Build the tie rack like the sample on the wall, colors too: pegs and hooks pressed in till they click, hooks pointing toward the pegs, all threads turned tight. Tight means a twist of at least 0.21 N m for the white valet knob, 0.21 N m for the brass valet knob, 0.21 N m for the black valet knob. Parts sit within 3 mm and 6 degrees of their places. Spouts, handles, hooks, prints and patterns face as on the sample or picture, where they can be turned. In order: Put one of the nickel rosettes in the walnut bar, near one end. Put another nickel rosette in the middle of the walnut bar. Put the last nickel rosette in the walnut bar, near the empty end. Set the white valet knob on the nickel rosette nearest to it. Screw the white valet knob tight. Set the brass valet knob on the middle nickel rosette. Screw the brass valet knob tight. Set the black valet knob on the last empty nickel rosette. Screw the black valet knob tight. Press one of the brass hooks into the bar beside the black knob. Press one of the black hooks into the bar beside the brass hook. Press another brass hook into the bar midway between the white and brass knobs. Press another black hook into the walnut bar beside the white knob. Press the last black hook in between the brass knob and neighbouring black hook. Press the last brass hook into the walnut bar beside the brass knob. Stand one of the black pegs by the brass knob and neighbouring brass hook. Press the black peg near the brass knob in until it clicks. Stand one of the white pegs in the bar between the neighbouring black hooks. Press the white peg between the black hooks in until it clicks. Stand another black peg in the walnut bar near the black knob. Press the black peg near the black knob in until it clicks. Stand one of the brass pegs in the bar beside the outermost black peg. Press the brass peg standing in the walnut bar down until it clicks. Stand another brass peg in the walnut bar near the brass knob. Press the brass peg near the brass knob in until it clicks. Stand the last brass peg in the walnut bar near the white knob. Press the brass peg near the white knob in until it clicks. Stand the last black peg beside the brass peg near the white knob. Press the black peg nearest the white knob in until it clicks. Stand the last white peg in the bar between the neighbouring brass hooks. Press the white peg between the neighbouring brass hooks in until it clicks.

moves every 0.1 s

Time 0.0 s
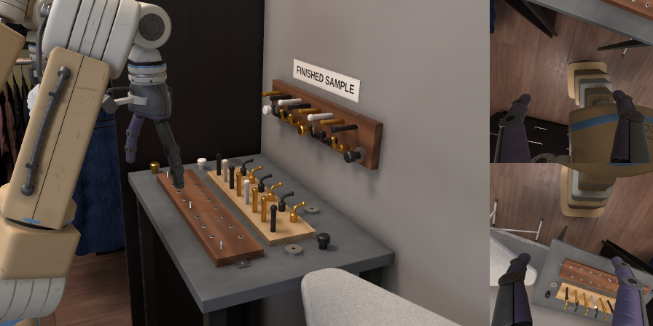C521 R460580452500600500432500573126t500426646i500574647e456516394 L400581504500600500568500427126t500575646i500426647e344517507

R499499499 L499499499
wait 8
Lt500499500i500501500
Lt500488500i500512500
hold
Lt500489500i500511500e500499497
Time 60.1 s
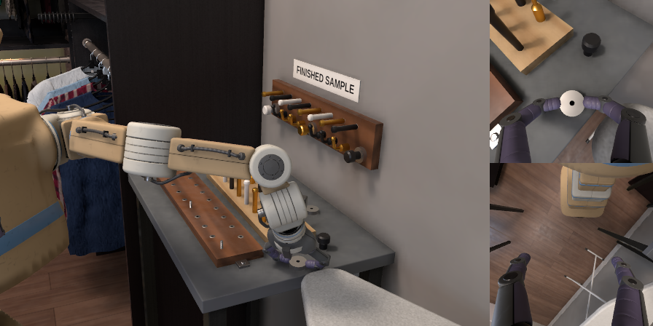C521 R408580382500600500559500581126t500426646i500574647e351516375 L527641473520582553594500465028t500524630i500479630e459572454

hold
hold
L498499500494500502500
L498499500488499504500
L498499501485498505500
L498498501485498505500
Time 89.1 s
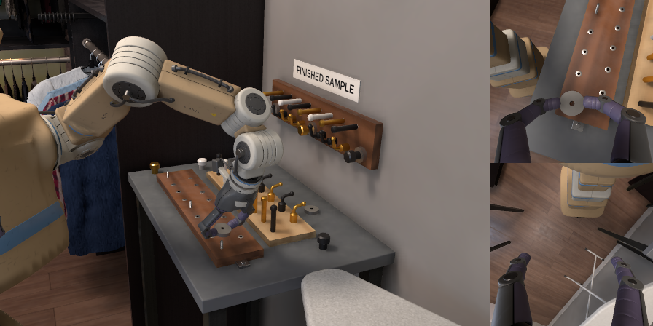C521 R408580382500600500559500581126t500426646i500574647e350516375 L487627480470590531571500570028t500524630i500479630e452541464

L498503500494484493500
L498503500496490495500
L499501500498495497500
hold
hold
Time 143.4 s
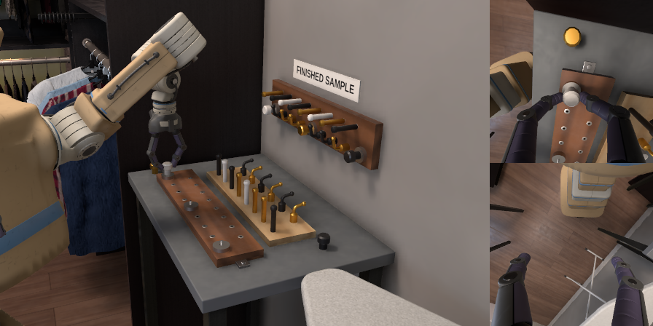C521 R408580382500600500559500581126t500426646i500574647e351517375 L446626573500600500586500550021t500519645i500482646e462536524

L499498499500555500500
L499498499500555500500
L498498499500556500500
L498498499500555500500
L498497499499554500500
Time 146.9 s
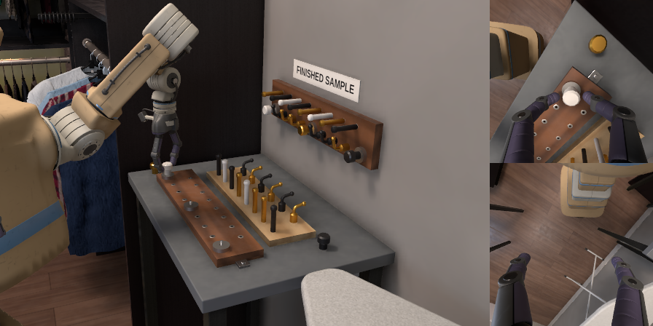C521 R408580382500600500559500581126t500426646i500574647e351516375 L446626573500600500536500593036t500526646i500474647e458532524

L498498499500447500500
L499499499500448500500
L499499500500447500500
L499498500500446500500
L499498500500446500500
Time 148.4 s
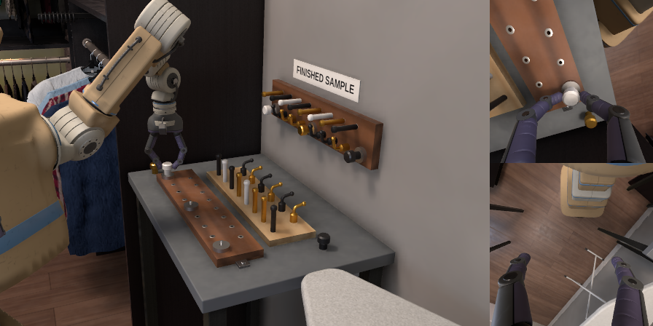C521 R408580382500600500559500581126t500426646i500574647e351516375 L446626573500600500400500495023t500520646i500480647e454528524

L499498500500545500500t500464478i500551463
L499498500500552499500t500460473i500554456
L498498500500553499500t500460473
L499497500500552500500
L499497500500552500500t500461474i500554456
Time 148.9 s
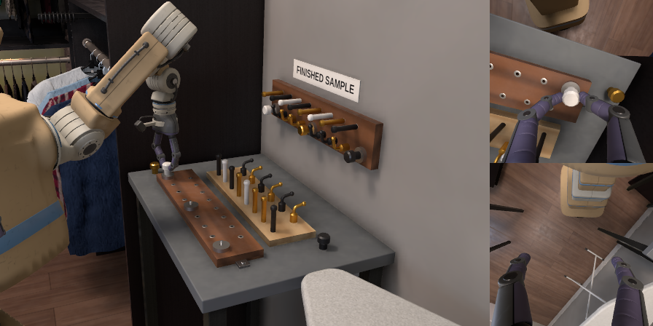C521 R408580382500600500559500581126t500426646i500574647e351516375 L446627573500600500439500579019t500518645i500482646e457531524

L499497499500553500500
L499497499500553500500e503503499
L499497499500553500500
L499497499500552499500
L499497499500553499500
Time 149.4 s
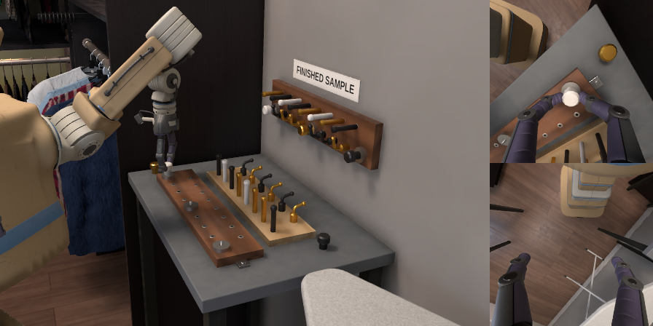C521 R408580382500600500559500581126t500426646i500574647e351516375 L446627573500600500533500594019t500518645i500482646e460534524

L499497499500553500500
L499497499500552500500
L498497499500553499500
L498497499500553499500
L498497499500551500500
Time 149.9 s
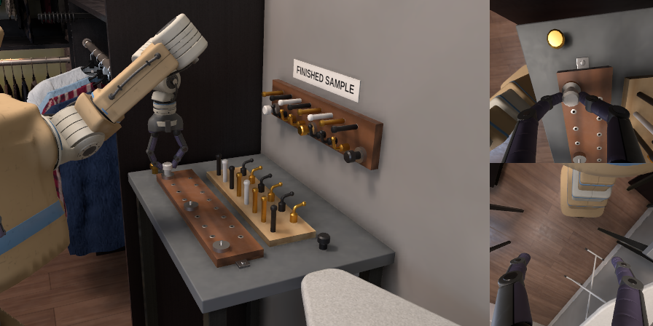C521 R408580382500600500559500581126t500426646i500574647e351516375 L446627573500600500597500525019t500518645i500482646e463537524

L498497499500553500500
L498497499500553499500
L498497499500553499500e502502500
L498497499500549500500
L498497499500530500500
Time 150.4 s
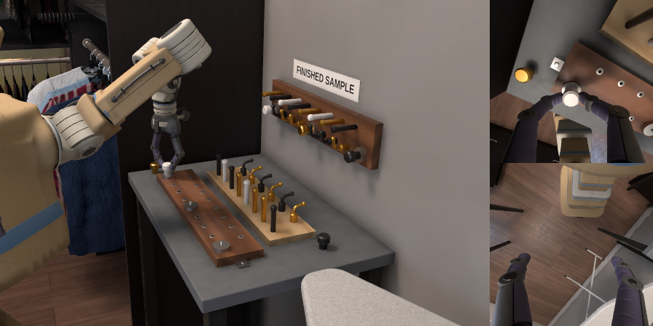C521 R408580382500600500559500581126t500426646i500574647e350516375 L446627573500600500578500438019t500518645i500482646e465540524

hold
L498497499500502499500
hold
hold
L498497500500520500500
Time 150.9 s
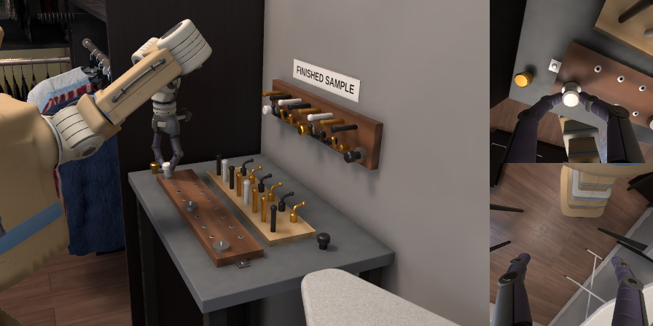C521 R408580382500600500559500581126t500426646i500574647e351516375 L446627573500600500573500431019t500518645i500482646e465540525

L498497500500541500500e498498500
L498497500500550500500e495494499
L498497500500548500500
L498497500500530500500
hold
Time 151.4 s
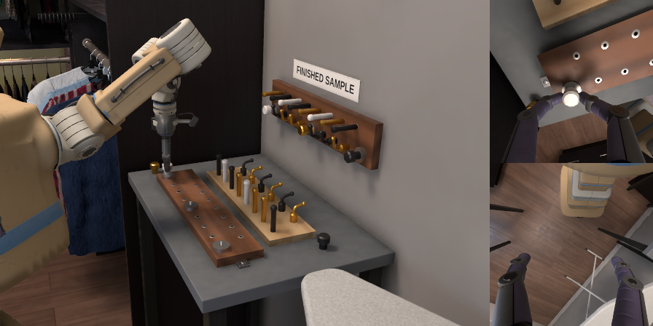C521 R408580382500600500559500581126t500426646i500574647e350517375 L446627573500600500510500401019t500518645i500482646e464539524

hold
hold
L498497500499515500500
L498497500499530500500
L498497500500535500500
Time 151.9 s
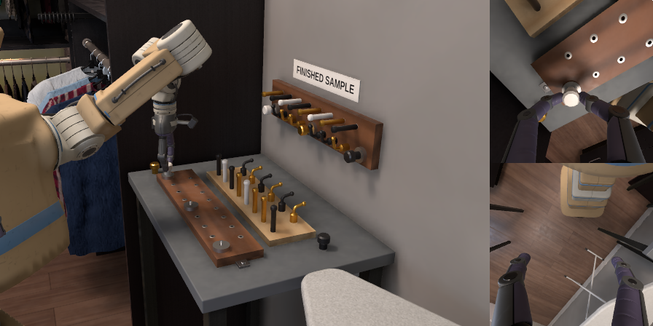C521 R408580382500600500559500581126t500426646i500574647e350517375 L446627573500600500483500401019t500518645i500482646e465540525

L498497500500533500500
L498497500500522500500
hold
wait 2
Lt500478490i500533484
Lt500501500i500501500
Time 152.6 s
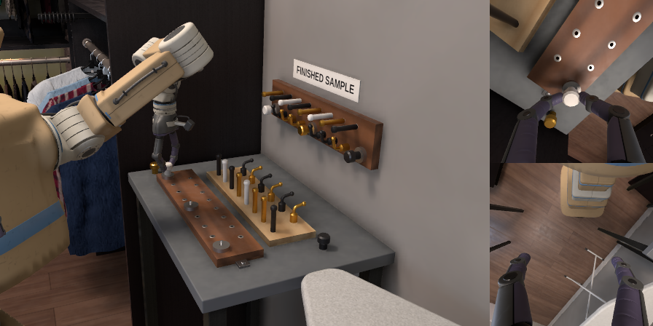C521 R408580382500600500559500581126t500426646i500574647e350516375 L446627573500600500460500409020t500518645i500481646e466541525

Lt500502500i500498500
Lt500504500i500496500
Lt500506500i500493500
Lt500507501i500493500
Lt500505501i500495500
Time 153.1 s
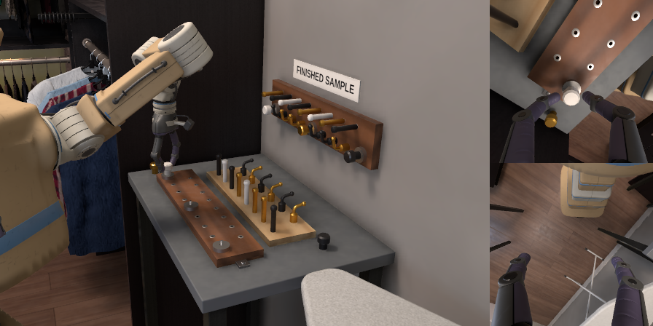C521 R408580382500600500559500581126t500426646i500574647e351517375 L446626573500600500458500409036t500527646i500474647e466541525

Li500498500
L498494500t500501500i500499500
L498487500e495490495
L497482502502500504500e495489489
L494480508504501510500
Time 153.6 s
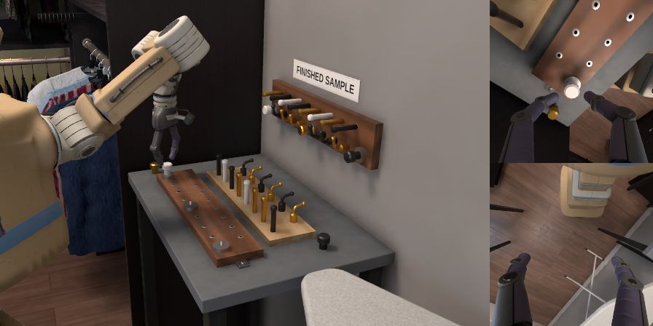C521 R408580382500600500559500581126t500426646i500574647e351516375 L445621574495600502458500409039t500528646i500472647e464538523

L492483513506501514500
L490490516507500514500
L488495517507500514500
L487498517506500515500
L488500516507500515500
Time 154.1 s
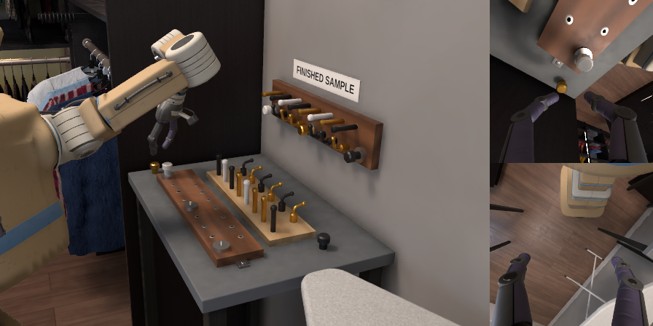C521 R408580382500600500559500581126t500426646i500574647e351516375 L439617583469594514458500409039t500528646i500472647e470545519

L489502516507501515500
L489506515507501515500
L490512514507501514500
L492514511506500513500
L495513506505500511500
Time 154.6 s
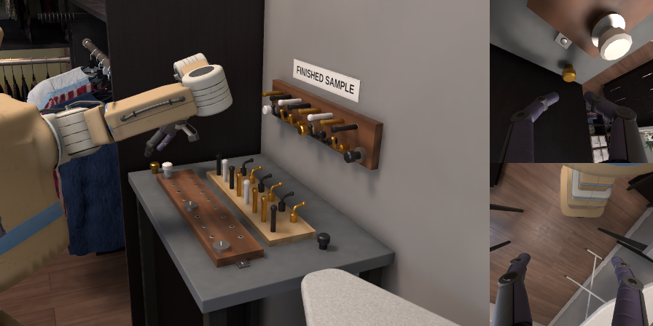C521 R408580382500600500559500581126t500426646i500574647e351516375 L435623591445580525457499410039t500528646i500472647e477561517

L497510501504501506500
L498506500502501503500
L498502500501500501500
L499500500
hold
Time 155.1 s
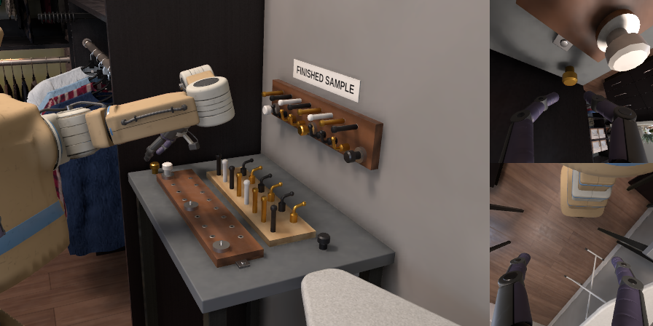C521 R408580382500600500559500581126t500426646i500574647e350516375 L434626591442576528457500410039t500528646i500472647e479567515

hold
hold
L500505500
L500511500
L500515499
L499515499
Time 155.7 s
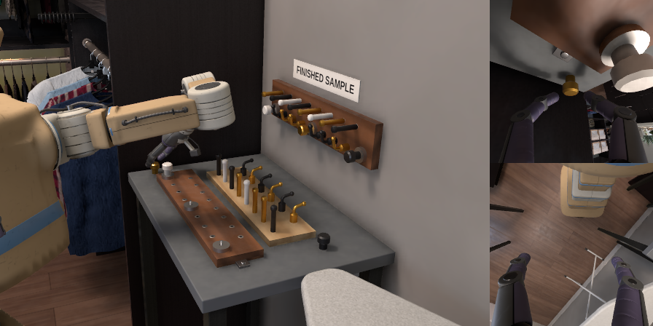C521 R408580382500600500559500581126t500426646i500574647e351516375 L435631591442576528457500410039t500528646i500472647e480569516

L499511500
L499507500
hold
hold
Lt500495500i500505500
hold
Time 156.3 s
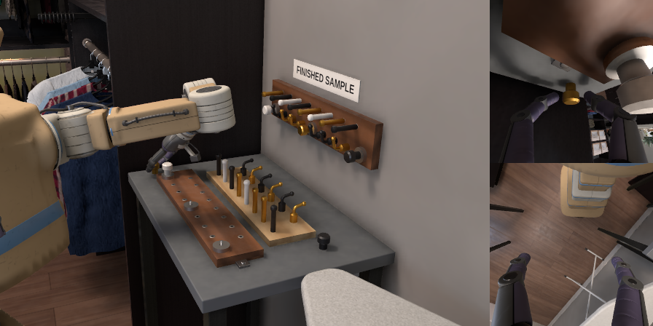C521 R408580382500600500559500581126t500426646i500574647e351516375 L435634591442576528457500410038t500527646i500473647e480571516

Lt500495500i500505500
L498499500t500495500i500505500
Lt500495500i500505500
Lt500495500i500505500
Lt500499500i500501500
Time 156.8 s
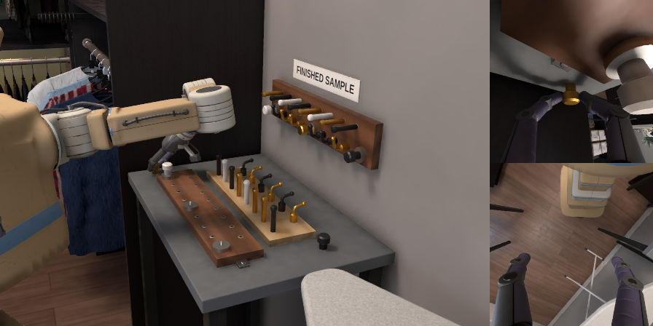C521 R408580382500600500559500581126t500426646i500574647e351516375 L435634591442577528457500410024t500520646i500479647e480571516

Lt500494498i500510497
Lt500488495i500519492
Lt500484493i500525489
L499497499i500523490
L499489499500499500500t500484493i500524490
L500479498500498500500t500484494
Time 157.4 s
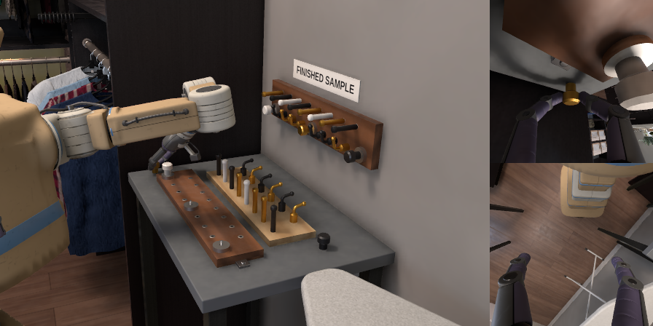C521 R408580382500600500559500581126t500426646i500574647e351516375 L435633591442577528457500410021t500519645i500481646e480570516

L503468492500496500500
L508460483500493500500e495472487
L513465472500492500500
L518473463500491500500
L521484458500490500500
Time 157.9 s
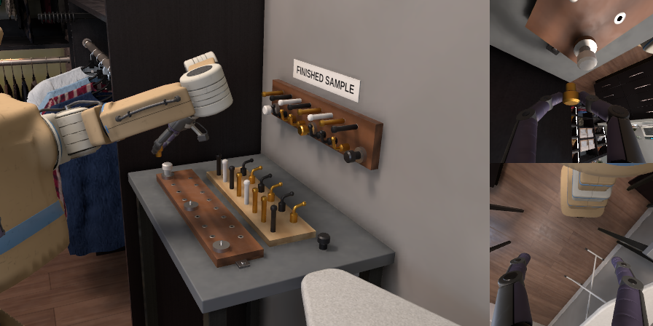C521 R408580382500600500559500581126t500426646i500574647e351516375 L441616579440577521468501405021t500519646i500481646e477558507

L523491455499489500500
L523497455499490501500
L523499455500490501500
L523499454500489500500
L523499454499489499500
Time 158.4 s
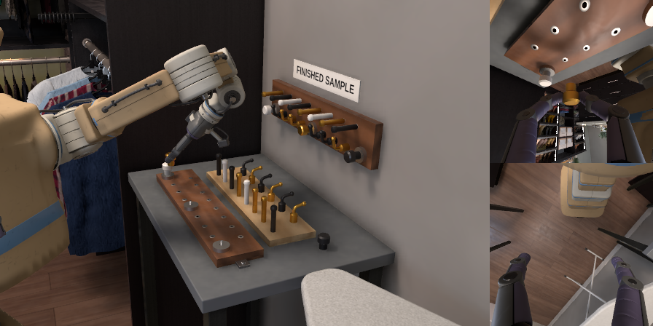C521 R408580382500600500559500581126t500426646i500574647e351516375 L453614555436576510486501401021t500519646i500481646e471547496

L523500454499489500500e480469506
L522502455499490500500
L522506456499491499500
L520510460500492499500
L514513471500494500500
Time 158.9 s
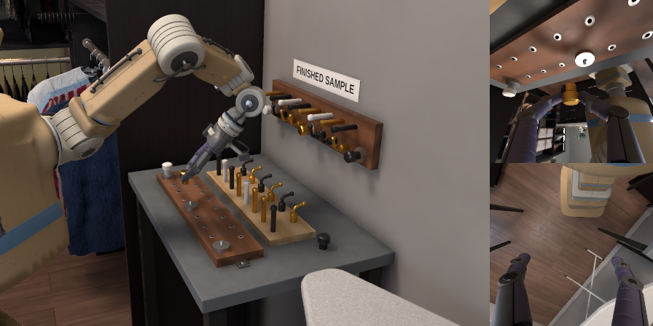C521 R408580382500600500559500581126t500426646i500574647e351516375 L465617531436576499503501400021t500519646i500481646e464535500

L508515482499495500500
L503510492
hold
L498499499
hold
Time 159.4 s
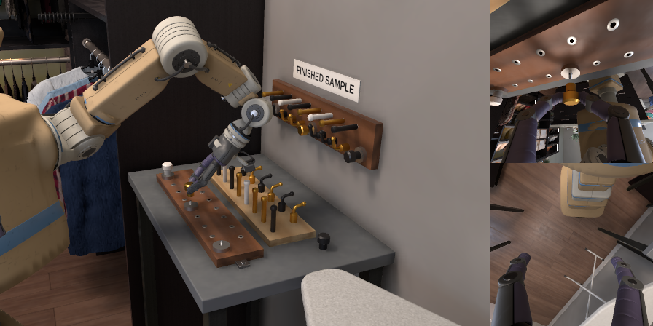C521 R408580382500600500559500581126t500426646i500574647e350516375 L468622526436576495507500400021t500519646i500481646e465537503

hold
L499502500
L500506501
L499506501
L499503500
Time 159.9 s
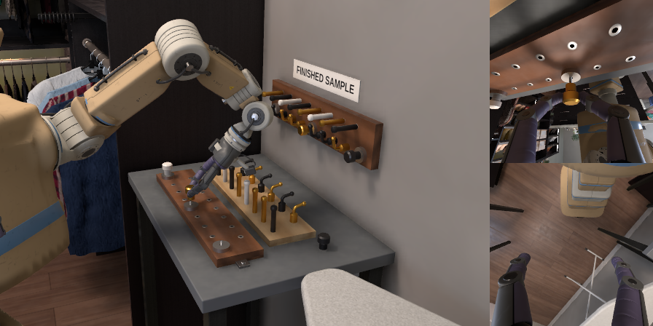C521 R408580382500600500559500581126t500426646i500574647e351516375 L468624526436576495507500400021t500519646i500481646e466538503

L498502499
L498502500
L498502500
L499502500
hold
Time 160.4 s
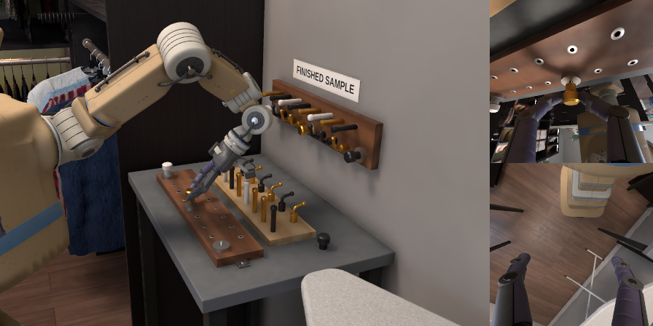C521 R408580382500600500559500581126t500426646i500574647e350516375 L468626526436576495507500400021t500519646i500481646e467539502

hold
hold
L498500500t500480491i500529486
L498501500t500484494i500523491
Lt500495498i500508497
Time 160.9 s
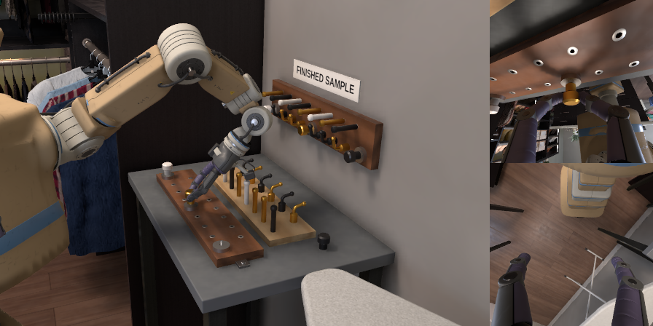C521 R408580382500600500559500581126t500426646i500574647e350516375 L468627526436576495507500400021t500518646i500481646e468540502

Lt500501500i500499500
L499499500t500503500i500497500
Lt500505500i500495500
Lt500506500i500494500
Li500496500
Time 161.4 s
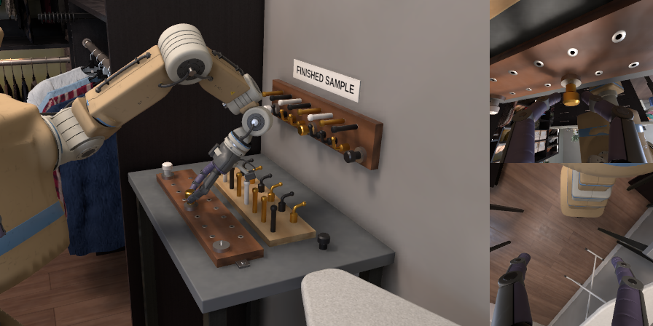C521 R408580382500600500559500581126t500426646i500574647e351516375 L468627526436576495507500400034t500525646i500475646e468540502

hold
L498498500500500499500
L497498499501500494500
L497497499501500488500
L496497499501500485500
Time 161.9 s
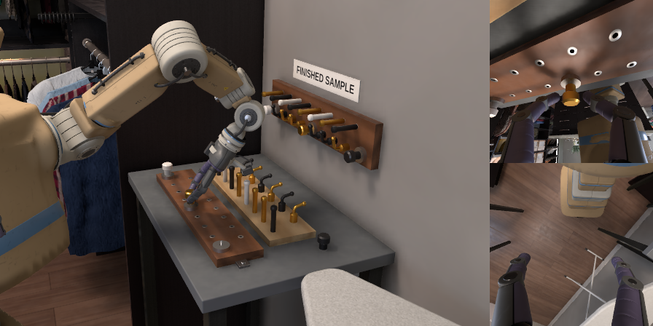C521 R408580382500600500559500581126t500426646i500574647e350516375 L468627526445584496507500400036t500526646i500474646e466538497

L496497500502500484500
L497497500502500484500
L497497500502500484500e485489482
L496498500502500485500
L496497500501500485500
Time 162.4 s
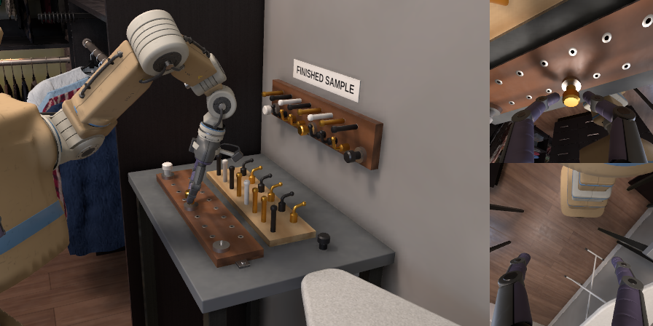C521 R408580382500600500559500581126t500426646i500574647e351516375 L467626526472596498508500400036t500526646i500474646e458532485

L496497499501500485500
L496498500502500485500
L496498500502500485500
L497498499502497486500
L498498499502477491500
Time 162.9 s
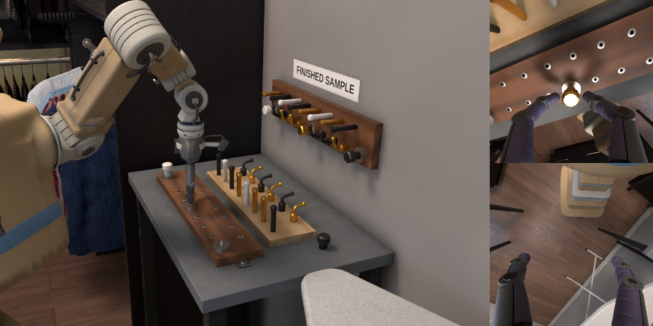C521 R408580382500600500559500581126t500426646i500574647e351516375 L467626526499600500514500401036t500526646i500474646e450528480

L498498500501456497500e496498500
L499499500500447500500
L499499500500446500500
L498499500500445500500
L498498500500446500500e499499500
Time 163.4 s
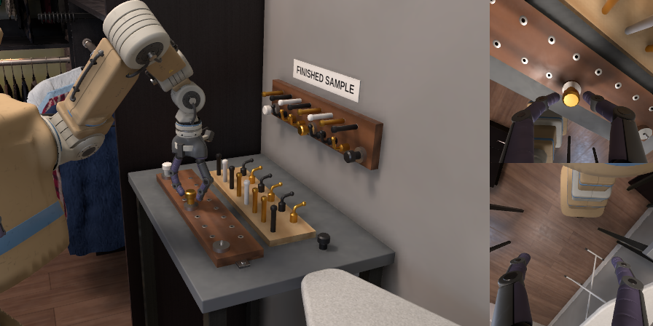C521 R408580382500600500559500581126t500426646i500574647e351516375 L467626526500600500591500458036t500526646i500474646e449528480

L498498499500445500500
L498498500500446500500
L499499500500445500500e500500500
L499499500500445500500
L499498500500445500500
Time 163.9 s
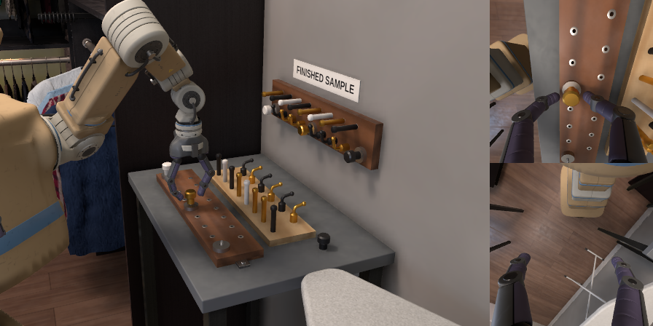C521 R408580382500600500559500581126t500426646i500574647e351516375 L467626526500600500583500556036t500526646i500474646e449528480

L498498500500446500500
L499499500500444500500e500500499
L499499499500445500500
L499498500500445500500
L498498500500445500500e500499500
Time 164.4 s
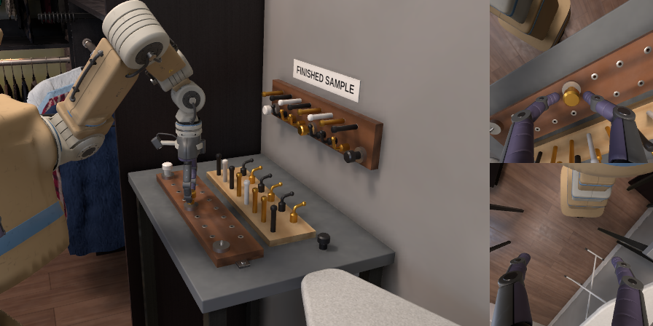C521 R408580382500600500559500581126t500426646i500574647e351517375 L467626526500600500494500600036t500526646i500474646e449528480

L498499500500445500500
L498499500500445500500
L499499500500446500500e500500499
L499498500500445500500t500496500i500504500
L499498500500445500500
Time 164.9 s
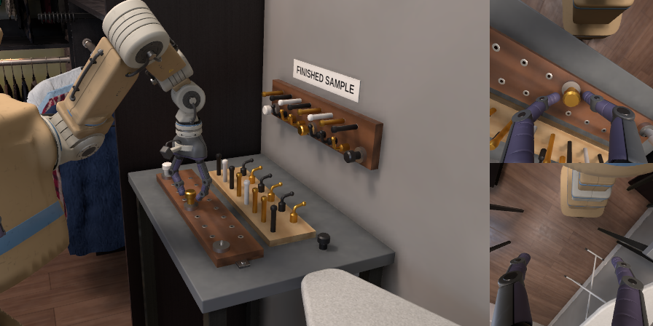C521 R408580382500600500559500581126t500426646i500574647e351516375 L467626526500600500411500546033t500525646i500475646e449528480

L498498500500449500500t500496500i500504500
L499498499500469500500t500496500i500504500e499499500
L499499499500493499500t500496500i500504500
L499499500500507499500t500498500i500504500
L498500500500516500500t500499500i500500501
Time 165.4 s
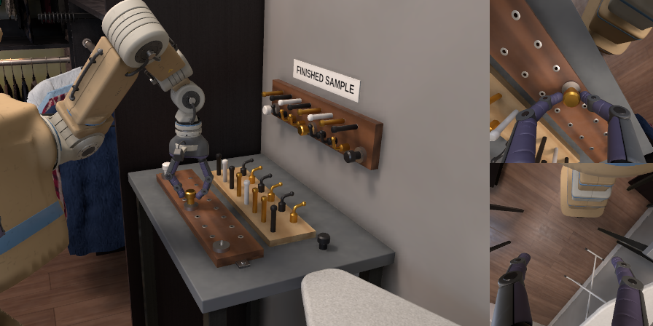C521 R408580382500600500559500581126t500426646i500574647e351516375 L467626526500600500402500518025t500521646i500479647e449528480

L499500500500532500500t500492497i500511496
L499499500500547500500t500484494i500523490
L499499500500553500500t500478491i500531485e499500500
L499498500500555500500t500481492i500526488
L499498500500554500500t500479491i500528487
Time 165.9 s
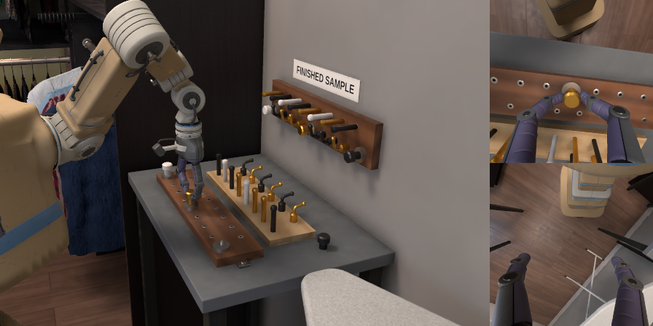C521 R408580382500600500559500581126t500426646i500574647e351517375 L467627526500600500453500588021t500520646i500482646e449528480

L499498500500554499500e500500499
L499498500500556499500
L499498500500556500500e499499500
L499498499500555500500
L499498499500555500500
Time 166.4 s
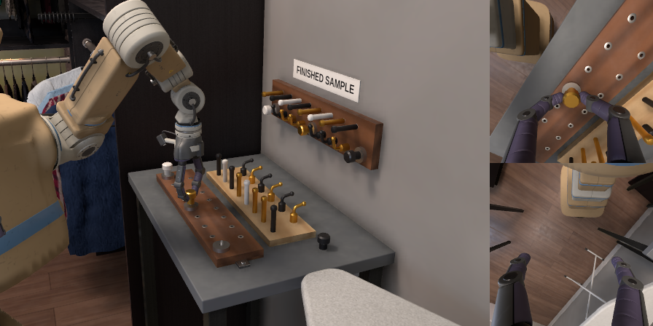C521 R408580382500600500559500581126t500426646i500574647e351516375 L467627526500600500552500585021t500519645i500482646e449528480

L499498499500554500500
L499498499500555500500e499499501
L499498499499555500500
L499498499499556500500
L499498499500556499500
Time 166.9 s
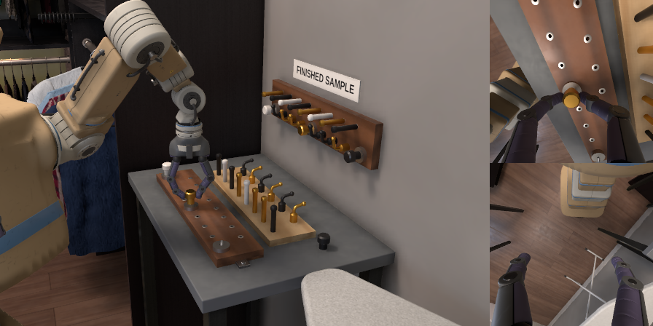C521 R408580382500600500559500581126t500426646i500574647e351516375 L467627526500600500600500500021t500519645i500482646e450528480

L499498498500556499500e498499499
L498498498500556500500
L498498499500554500500
L498498499500555500500e499500500
L498497499499555500500
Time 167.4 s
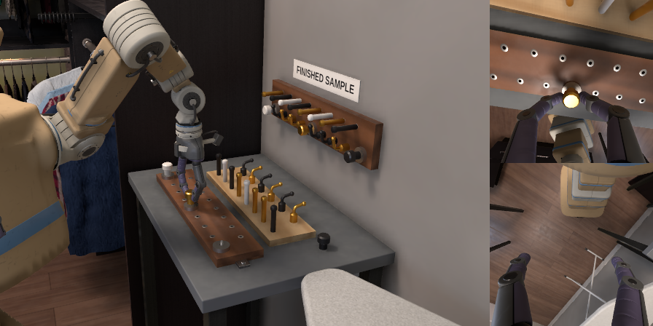C521 R408580382500600500559500581126t500426646i500574647e351516375 L467627526500600500550500413021t500519645i500481646e449528480

L498497499499555500500
L498498499500554500500e500500499
L498498499500555500500
L498497499500554500500
L498497500500554500500t500481491i500529485e499499500
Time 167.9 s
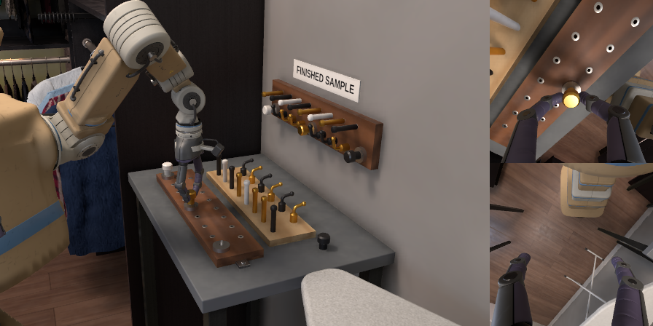C521 R408580382500600500559500581126t500426646i500574647e351516375 L467627526500600500452500412021t500519645i500481646e450528480

L498498500500552500500
L498498500500533500500
L498497500500512500500
Lt500486495i500521491
Lt500492497i500513495
hold
Lt500492497
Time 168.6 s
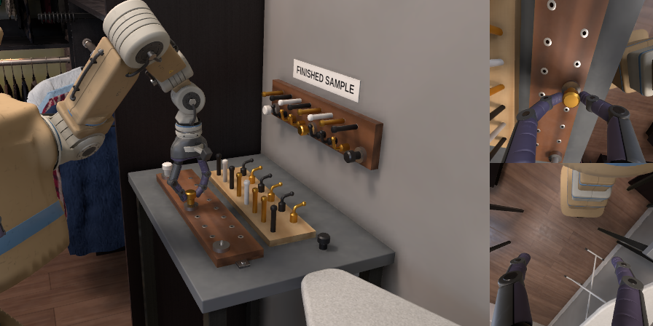C521 R408580382500600500559500581126t500426646i500574647e351516375 L467627526500600500422500438022t500519646i500481646e449528480

L498498500500499500500t500496499i500507498
L498498500500498500500t500499500i500501500
L498498500500496500500t500502500i500498500
L499498500500492500500t500504500i500496500
L499498500500481500500t500506500i500495500
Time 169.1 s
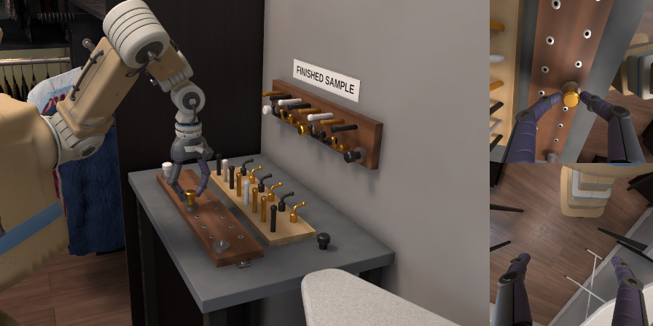C521 R408580382500600500559500581126t500426646i500574647e351516375 L467626526500600500426500432027t500522646i500478647e449528480

L499498500500464500500
L499499500500452500500e499499501
L498499500500449499500
L498498500500449499500
L499498499500449500500
